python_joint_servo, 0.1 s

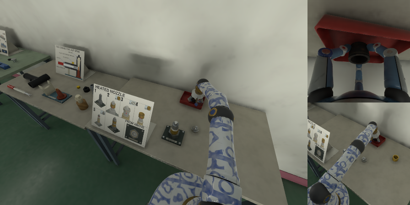R joints 11 77 33 37 -40 48 -43, 814 -18 36, 42 -2 -91, 52 82 22, 45, tips 0 -29 145, 26 15 146, -27 16 146. Torso joints 576. Base. Camera 20 167 752, 69 14 -71, 20 -98 0
arm.servo_j([0.188, 1.337, 0.572, 0.640, -0.697, 0.844, -0.748])
arm.gripper.move(0.045)
arm.move_thumb(0.000, -0.029, 0.145)
arm.move_index(0.026, 0.015, 0.146)
arm.move_middle(-0.027, 0.016, 0.146)
torso.move(0.576)
base.move(0.000, 0.000, 0.000)

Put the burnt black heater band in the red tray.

arm.servo_j([0.187, 1.351, 0.566, 0.643, -0.699, 0.826, -0.744])
arm.gripper.move(0.030)
arm.move_thumb(0.000, 0.002, 0.129)
arm.move_index(-0.013, -0.008, 0.119)
arm.move_middle(0.011, -0.006, 0.121)
